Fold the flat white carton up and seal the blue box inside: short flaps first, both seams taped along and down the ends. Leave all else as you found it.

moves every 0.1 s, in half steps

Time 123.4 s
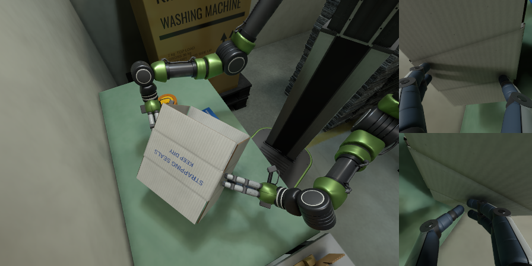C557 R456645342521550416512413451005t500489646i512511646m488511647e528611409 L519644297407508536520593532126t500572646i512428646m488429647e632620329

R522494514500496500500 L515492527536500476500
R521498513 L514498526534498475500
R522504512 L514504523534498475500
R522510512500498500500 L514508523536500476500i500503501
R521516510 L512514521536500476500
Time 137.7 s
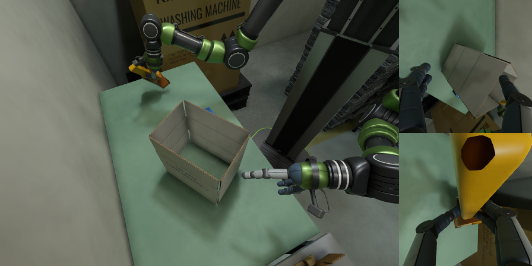C557 R432637426445577532454439565016t500485644i512518646m488518647e533615423 L540624288441579515421439506126t500572646i512429647m488429647e643624337

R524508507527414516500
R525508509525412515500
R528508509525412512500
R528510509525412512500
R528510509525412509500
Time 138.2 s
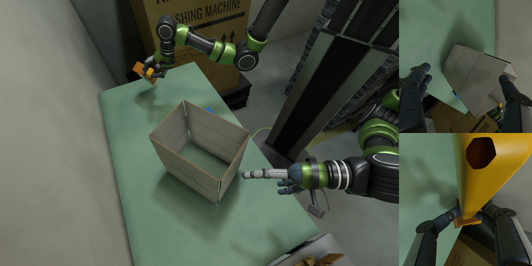C557 R436640428426567502434427516016t500485644i512518646m488518647e546620426 L540624288441579515421439506126t500572646i512429647m488429647e643624336

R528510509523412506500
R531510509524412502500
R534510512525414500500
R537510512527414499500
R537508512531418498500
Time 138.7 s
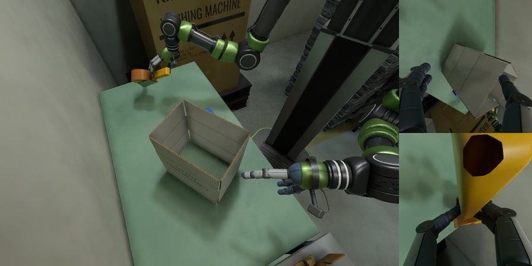C557 R442643429433569471439428467016t500485644i512518646m488518647e549621429 L540624288441579515421439506126t500572646i512429647m488429647e643624336

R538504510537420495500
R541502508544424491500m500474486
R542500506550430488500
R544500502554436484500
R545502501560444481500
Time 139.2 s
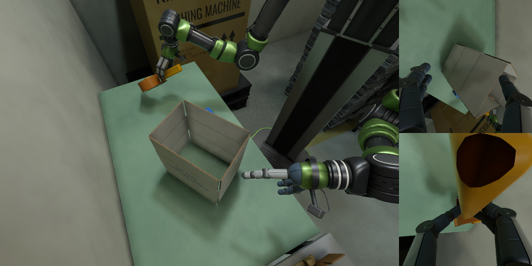C557 R451645431461586467468454417016t500485644i512518646m488518647e547621428 L540624288441579515421439506126t500572646i512429647m488429647e643624336

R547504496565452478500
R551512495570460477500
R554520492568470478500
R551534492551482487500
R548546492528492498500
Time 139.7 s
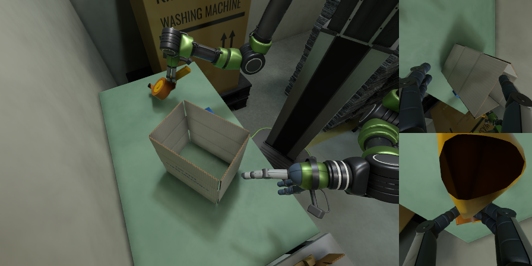C557 R461650430480598502487499401016t500485645i512517646m488518647e551622423 L540624288441579515421439506126t500572646i512429647m488429647e643624336

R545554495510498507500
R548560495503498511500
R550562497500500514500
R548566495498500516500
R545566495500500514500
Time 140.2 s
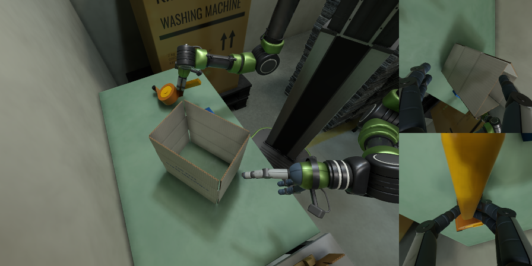C557 R470662429473596504488501401016t500485645i512518646m488518646e566625424 L541624288441579515421439506126t500572646i512429647m488429647e643624336

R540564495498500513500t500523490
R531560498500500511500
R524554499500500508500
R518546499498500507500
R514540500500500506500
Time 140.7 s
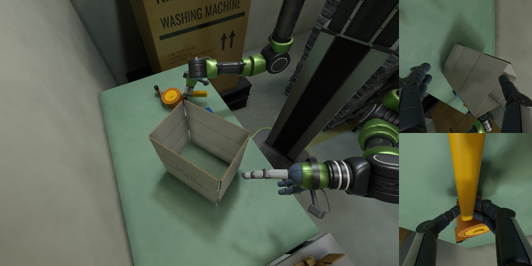C557 R476675428465593505488500401016t500484645i512517647m488517645e577625426 L541624288441579515421439506126t500572646i512429647m488429647e643624336

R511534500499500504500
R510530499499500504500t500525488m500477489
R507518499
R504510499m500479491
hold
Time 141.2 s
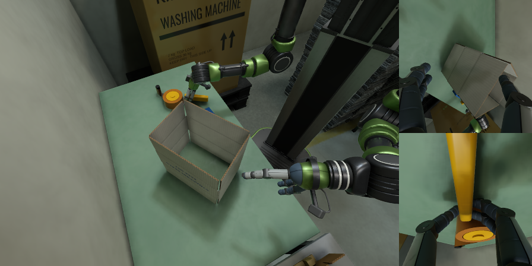C557 R477680428462592504488499401016t500483646i512517646m488515644e580625426 L541624288441579515421439506126t500572646i512429647m488429647e643624336

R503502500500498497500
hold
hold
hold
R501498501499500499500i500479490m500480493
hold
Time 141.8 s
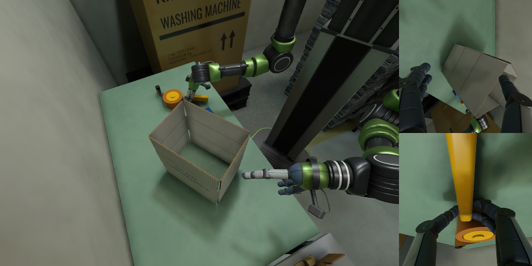C557 R477680428462593504488499401016t500483646i512517646m488516644e580625426 L541624288441579515421439506126t500572646i512429647m488429647e643624336

hold
hold
R500500500501500501500t500516494i500487495m500487496
Rt500503499i500498499m500498499
Rt500499500i500501500m500501500
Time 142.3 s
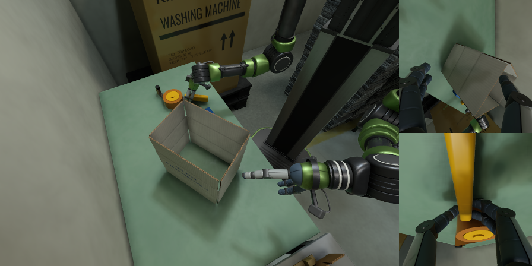C557 R477680428462592504488499401018t500482646i512518647m488516644e581625427 L541624288441579515421439506126t500572646i512429647m488429647e643624336

Rt500498500i500503500m500502500
Rt500497500i500503500m500503500
Rt500493500i500506500m500507501
Rt500484499i500514500m500517501
Rt500484499i500515500m500517502
Rt500489499i500511500m500511501
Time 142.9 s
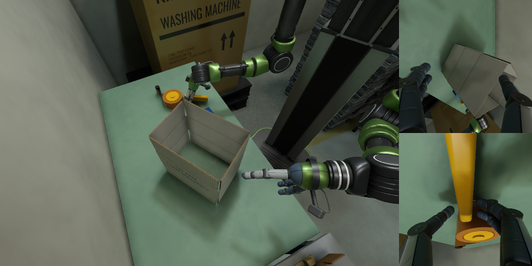C557 R477680428462592504488499401046t500468646i512530647m488531646e580625426 L541624288441579515421439506126t500572646i512429647m488429647e643624336

hold
Rt500499500
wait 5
R504494501
R506484500501500499500
R507470502
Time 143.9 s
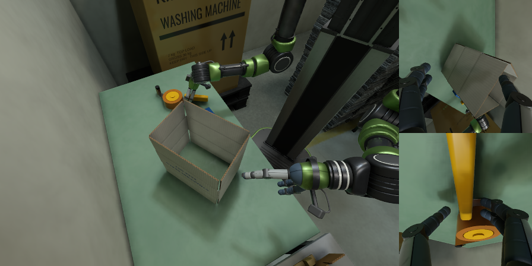C557 R477679428462592504488500401055t500463645i512535647m488535646e581625427 L541624288441579515421439506126t500572646i512429647m488429647e643624336

R508456500
R511444500
R513434499
R511436500
R508456500
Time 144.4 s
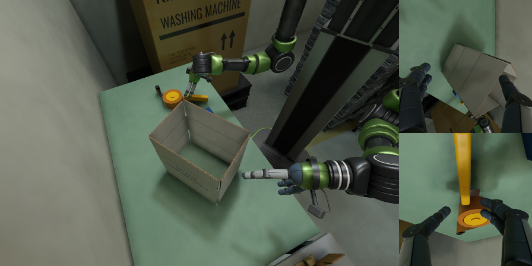C557 R479667428462593505488500401055t500463645i512535647m488535646e582625427 L541624288441579515421439506126t500572646i512429647m488429647e643624336

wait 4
R501498501
hold
R500498503
hold
hold
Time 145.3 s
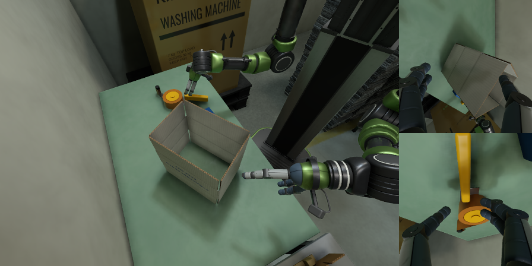C557 R479666428463593505488500401055t500463645i512535647m488535646e582625427 L541624288441579515421439506126t500572646i512429647m488429647e643624336

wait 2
R501494501e497494500 L501492501e500494500
R501482501e497482500 L501480501e500482500
R501464501e497466500 L501464501e499464499
R503448500e497454500 L501448501e499452499
R503434500e497448500 L504434501e496446496
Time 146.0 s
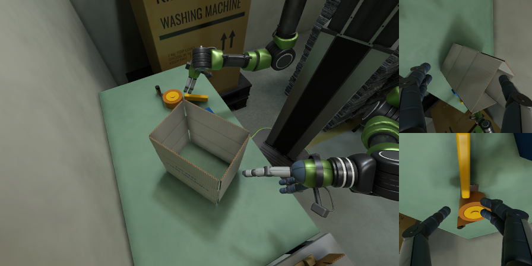C557 R479661428463593505488500401055t500463645i512535647m488535646e581621427 L540619288441579515421439506126t500572646i512429647m488429647e643619336

R503436500e497446500 L504436501e497446497
R501440501e497446500 L503442500e499446499
R501444501e497446500 L501444501e499446499
R501446501e497446500 L501446501e499446499
R501446501e497446500 L501444501e499446499
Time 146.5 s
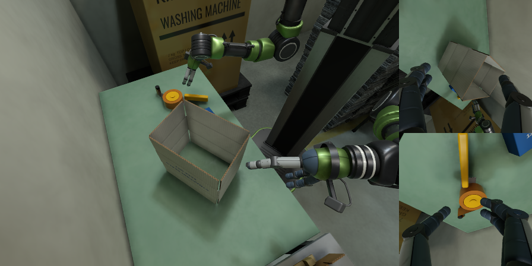C557 R479649428463593505488500401055t500463645i512535647m488535646e581609427 L541607288441579515421439506126t500572646i512429647m488429647e643608336

R503446500e497446500 L501444501e499446499
R503448500e499446499 L503446500e500446500
R503450500e500446500 L503450500e501446501
R501460501e500446500 L503460500e503448503
R501474501e500462500 L501474501e503464503
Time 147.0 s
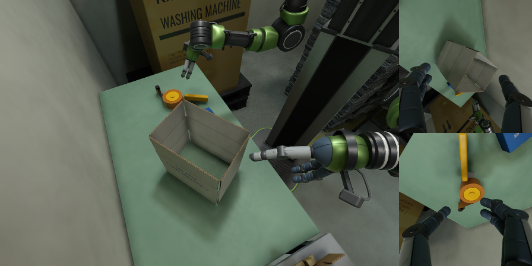C557 R479638428463593505488500401055t500463645i512535647m488535646e581598427 L541596288441579515421439506126t500572646i512429647m488429647e643597336

hold
hold
hold
hold
B501504495
B503514482
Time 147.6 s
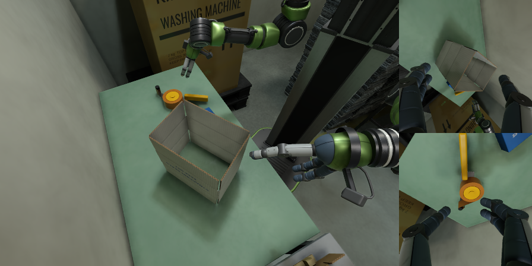C557 R479636429463593505488500401055t500463645i512535647m488535646e582596427 L540594289441579515421439506126t500572646i512429647m488429647e643594336

B506527466
R507494496500500500500 B509539452
B512548441
B514554433
B515556430
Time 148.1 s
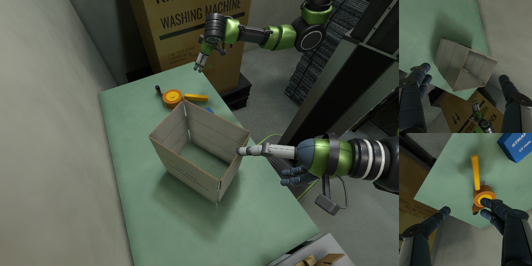C557 R495636436464593510472500404055t500463645i512535647m488535646e598596416 L533594288444579524423439519126t500572646i512429647m488429647e641594315

B515555430
B513550435
L499498506 B511543444
B509534457
B506523471
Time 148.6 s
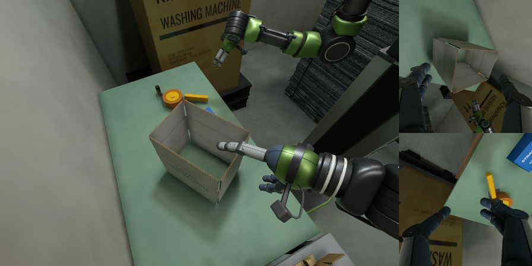C557 R520636441468593519450500413055t500463645i512535647m488535646e614596399 L522594288451579537429439536126t500572646i512429647m488429647e634594292

B502510487
hold
hold
hold
R501498498
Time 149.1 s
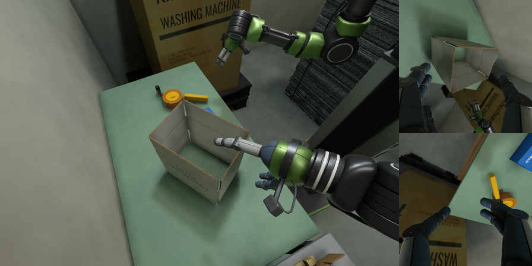C557 R524636443468593520447500415055t500463645i512535647m488535646e616596398 L520594290452579538431439539126t500572646i512429647m488429647e634594290

hold
hold
hold
hold
hold
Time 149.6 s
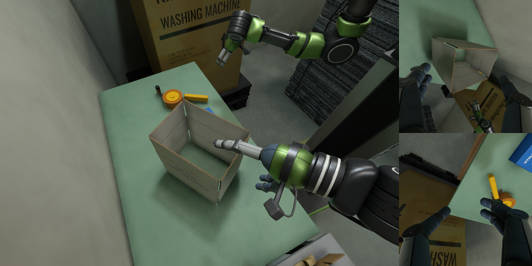C557 R524636442468593520447500415055t500463645i512535647m488535646e616596397 L520594289452579539431439539126t500572646i512429647m488429647e633594290

hold
hold
hold
hold
hold
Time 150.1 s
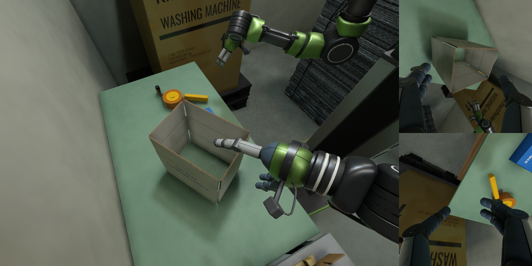C557 R524636442468593520447500415055t500463645i512535647m488535646e616596398 L520594290452579539431439539126t500572646i512429647m488429647e633594290

R484496479495498502500t500502500i500497500m500498500 L502500501
R466492459489496502500t500511500i500489500m500489500 L500500504
R450490440481494504500t500512500i500488500m500488500 L500502506
R441488430480492503500t500512500i500488500m500488500 L498502506
R436486422477492504500t500512500i500488500m500488500 L498502506
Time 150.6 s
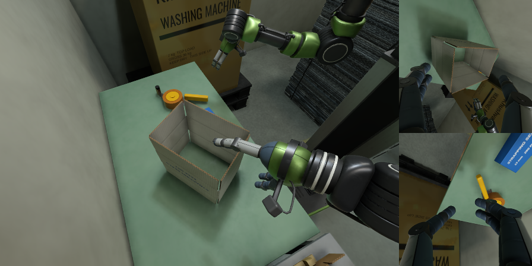C557 R517635434466593511449492414033t500474646i512524647m488524646e611596399 L520595290453579539431439539126t500572646i512429647m488429647e633594290

R433484417477490504500t500512500i500488500m500489500 L497502507
R431482412474490505500i500492500 L499502508
R430482409474490505500t500507497i500494498m500494498 L499502508
R428480408473490505500t500503500i500496500m500497500 L499502508
R425480405473490505500t500505498i500495498m500497499 L499502508
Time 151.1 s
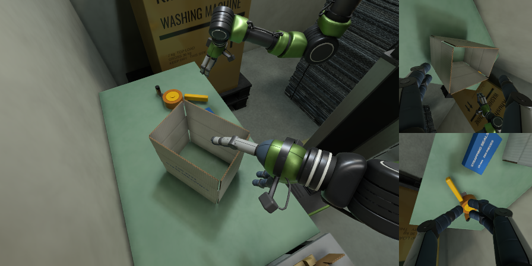C557 R501632415463593493456476414008t500488644i512512646m488513646e598595399 L519595292452579538431439539126t500572646i512429647m488429647e633594290

R426478403471490504500t500513495i500489496m500490497 L496502509
R424478403471490502500t500501500i500499500m500499500 L496502509
R424476401471490502500t500506497i500494498m500494498 L497502507
R426474401472490500500t500493504i500505503m500503503 L497502507
R429472400472490500500t500500501i500499500m500499500 L499502508
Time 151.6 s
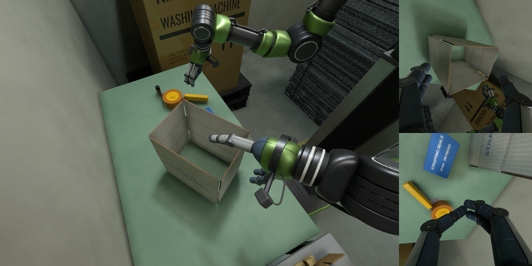C557 R485627394463589472462458417000t500494642i512506645m488507645e583592398 L518596294452579539431439539126t500572646i512429647m488429647e633594290

R429472400473492498500t500494503i500505502m500503502 L499502508
R431470401473492498500i500503501 L499502508
R433468402474494496500t500497501 L498502510
R434468402476494495500 L496502509
R436466405477496493500m500501500 L497502507
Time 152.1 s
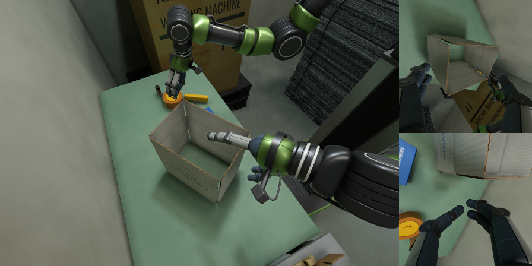C557 R471622374467583455465445424004t500489645i512510646m488510646e566585394 L517597295452579538431439539126t500572646i512429647m488429647e633594291

R439466408478496491500 L497502507
R444466412478496490500 L499502508
R447466415480498490500 L499502508
R451466419482498491500 L500502506
R456468425482498491500 L500502506
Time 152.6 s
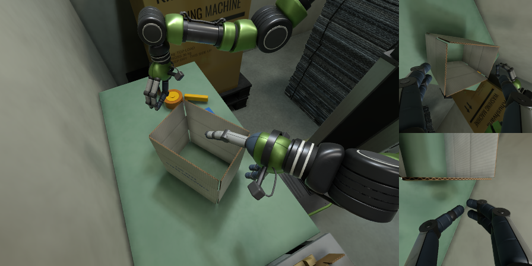C557 R457615353474577441463436433005t500489645i512510646m488510646e550573389 L516598297452579538431439539126t500572646i512429647m488429647e633594291

R463472435484498492500 L500500506
R475480454489500494500
hold
hold
hold
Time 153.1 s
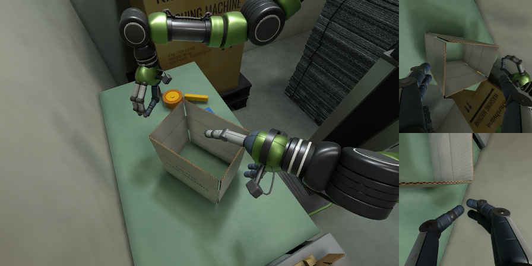C557 R452611344478573436460433438005t500489645i512510646m488511646e542566386 L515598298452579539431439539126t500572646i512429647m488429647e633594291

hold
hold
R507516498 L496518505
R512534496 L488538508
R517554494 L480558514
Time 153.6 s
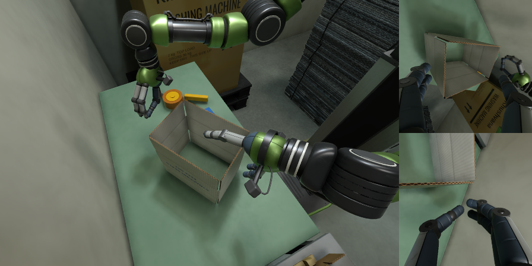C557 R452614344478573436460433438005t500489645i512510646m488511646e543566386 L514600298452579539431439539126t500572646i512429647m488429647e633594291

R520560493 L477566517
R523556490500502500500 L476562519
R527546487 L478552519
R527526487 L478532517
R525512484501498503500 L479516516
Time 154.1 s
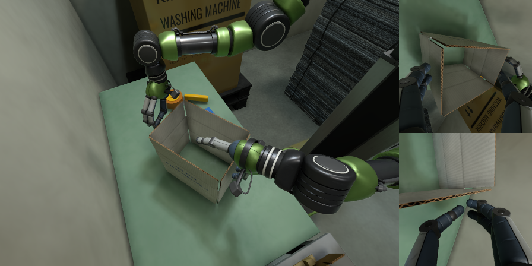C557 R457624342477573436459433438005t500489645i512510646m488511646e547570385 L509612302453579539431439539126t500572646i512429647m488429647e631594292

R526506482503490503500 L477508517498500499500
R527506480506480507500 L473510520497500497500
R527510478507474509500 L470514523495500492500
R528516476507470509500 L467520524492500488500
R526520478509466510500 L467526524489500485500
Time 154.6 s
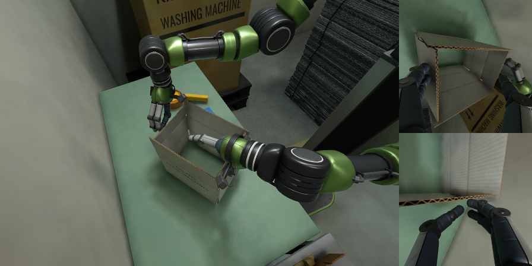C557 R461626338482575436471434431005t500489645i512511647m488511646e550573383 L503615306456582536428444541126t500572646i512427646m488427646e625592292

R526524478509464510500 L467534524487500482500i500502501
R523528479510464512500 L467540524486500480500i500504501m500504502
R520532480510464512500i500498500 L470544523483500477500
R515532484510464512500 L473550520483500472500i500505502m500505502
R512532485511464511500i500497500 L476552519481500471500i500505502m500505502
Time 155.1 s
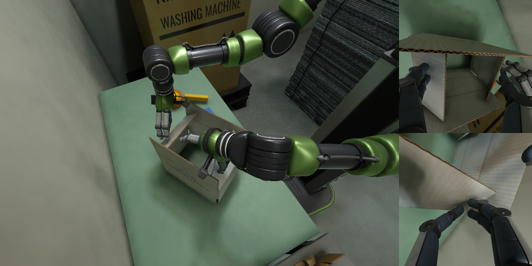C557 R465631334492578437496437422006t500489645i512513647m488511646e552573381 L497623310471592526420461546126t500572646i512428646m488428646e613588293

R511528487511466511500 L478554517480500469500
R511522489511468511500i500496499 L480552518478500468500
R511518487508470512500i500496499 L484550515477500470500
R511516487509470510500t500496502i500497499 L487548512479500471500
R511514487507474509500i500499500 L490542509482500474500i500502501
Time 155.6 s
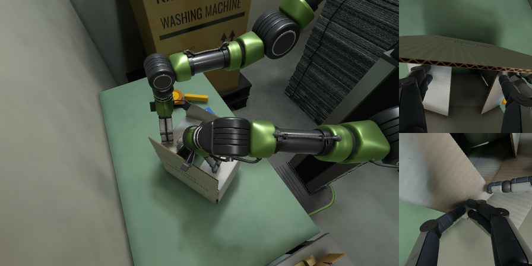C557 R467635332499581442519443420001t500492644i512509647m488511646e552573379 L493633313493599511415489551125t500572646i512430647m488430647e598581297

R509512486506480507500t500494503i500501500 L495536507486498480500m500501500
R507504492503488503500 L500530504492498488500i500502501
R503490497t500494503 L504526501
R494464504i500501500 L504520500
R486442510 Lm500501500
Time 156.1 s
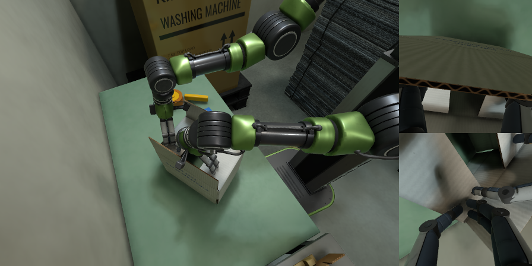C557 R467635331503583444528446421007t500486647i512510647m488511646e552573378 L491638314503600504414501551125t500572646i512429647m488430647e592576299

R486446510t500501499 Lm500499500
Rt500503499
Rt500503499
Lt500500499
hold
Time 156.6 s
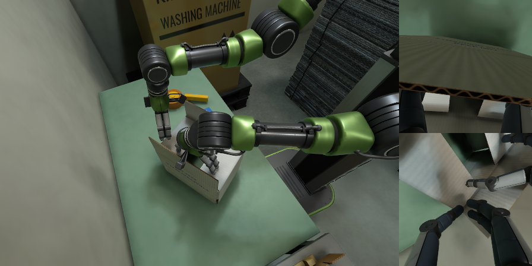C557 R465628332502583444528446421005t500488646i512510647m488511646e551572378 L491639314503600504414501551126t500572645i512429647m488429647e592576299

Lt500500499
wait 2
R503500497
Lt500500501
hold
R503498499
hold
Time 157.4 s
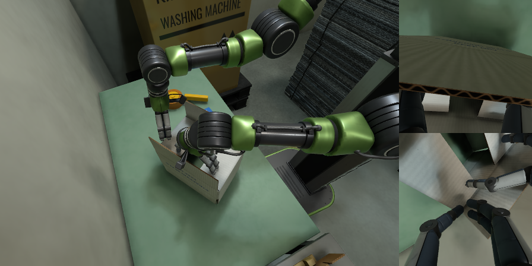C557 R465628332502583444528446421005t500488646i512510647m488511646e551572378 L491639314503600504414501551126t500572646i512429647m488429647e592576299

hold
R494468511499498502500 L503508503492502503500t500510496i500493497m500491496
R486440520499496504500 L502512507484504509500t500521489i500483490m500483491
R494418534494488511500 L500514511477506515500t500531479i500471482m500475485
R514416542490478515500 L501514513475506516500t500533474i500466476m500473483
R542430546486472520500 L501512513473506515500t500525476m500477483
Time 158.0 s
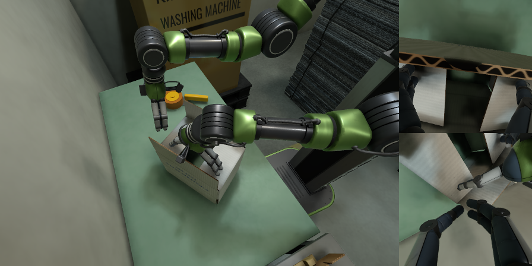C557 R464619336502582443533445423005t500488646i512510647m488511646e552573381 L491640315498600494415501553126t500596632i512409635m488410636e594577302

R564448546485470522500 L503512514473506515500t500515484i500492494m500485488
R584470543484468524500 L500510511472506517500i500498498m500493493
R597484539483468523500 L500512511475508516500t500505493i500501500
R604494537483468523500 L502514507481506510500t500504495i500501500m500501501
R606496536483468523500 L502518505t500502497m500502502
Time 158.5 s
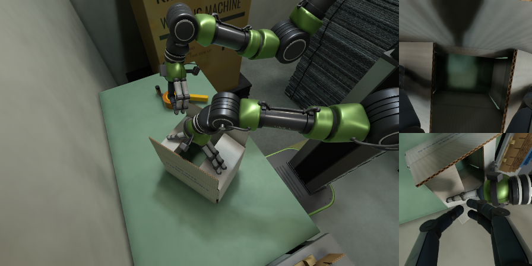C557 R481610346503575434559445441005t500488646i512510647m488511646e570586390 L489641317485596475417502556126t500611619i512398629m488392624e597579306

R606498536484468524500 L504522501t500501498i500499499m500503503
R606498536484468524500 L504522500t500500499m500505503
R606498536483468523500 L504524500t500499500m500506504
R601504532483468523500 L505524498t500499500i500498499m500506505
R583526517483470521500 Lt500496502i500499499m500505503
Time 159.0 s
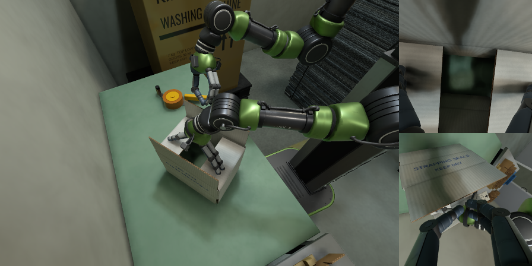C557 R503610353506567426580452463005t500488646i512510647m488511646e594594397 L489643318484595474418502557126t500607623i512398629m488396627e597579306

R563550498486472520500 Lt500498500
R541562481487476517500 L508520495t500499498
R524560475491480514500
R505542470495488509500 Lt500506494
R489522466 Lt500509491
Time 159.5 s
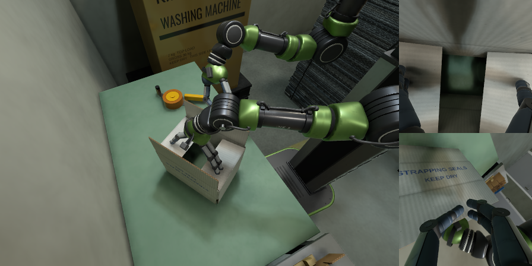C557 R512620351511562422590460481005t500488646i512510647m488511646e605596398 L489644318484595474418501557126t500596631i512399629m488399630e596579306

R479506464499498502500 Lt500511490
R476500463 Lt500511489m500499499
R476500463 Lt500512489
R476504461 Lt500512488m500498498
R474508460 Lt500513487
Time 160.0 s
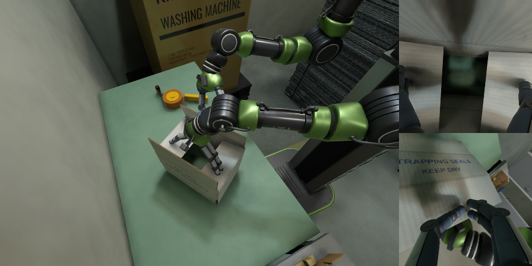C557 R507622344512562422590460482003t500491645i512510647m488511646e600595397 L489644317484595474418502557126t500604626i512399629m488400630e596579306

R474516462t500497501 Lt500508491m500498498
R470526472t500495501
R466534483t500493502 Lt500504494m500498498
R461540496t500491503 Lt500503495m500497497
R457542507t500488504 Lt500502496
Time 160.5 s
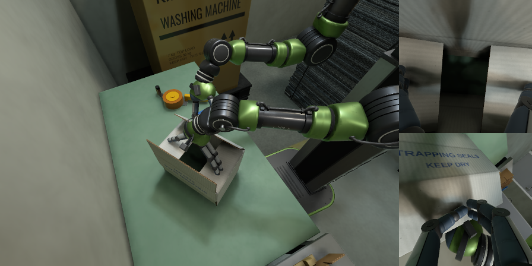C557 R501627339512562422590460483000t500495642i512510647m488511646e594594396 L489644318484595474418501557126t500606624i512399629m488399629e596579306

R456540513t500487505 Lt500502495m500497497
R458538514t500486505 Lt500500497
R464536510t500485506 Lt500502495m500496497
R472534506t500484506
R480532501t500481507 Lt500510489
